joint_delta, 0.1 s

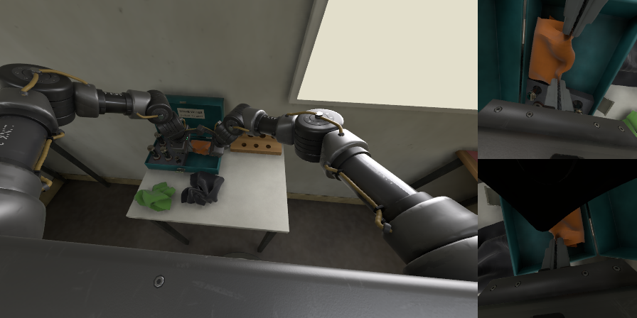R joints 74 -12 -102 53 -42 -8 57, 595 173 72, 25 45 -86, 96 -1 27, 2. L joints 89 33 -120 91 -49 -14 56, 595 270 72, 27 -4 -96, -96 1 -27, 3. Torso joints 826. Base. Head 5 55. Camera 122 6 691, 57 5 -82, 9 -100 0

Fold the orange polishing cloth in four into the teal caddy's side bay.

R489499499498497506497498 L490497499501493501510497 B500500500 E500500
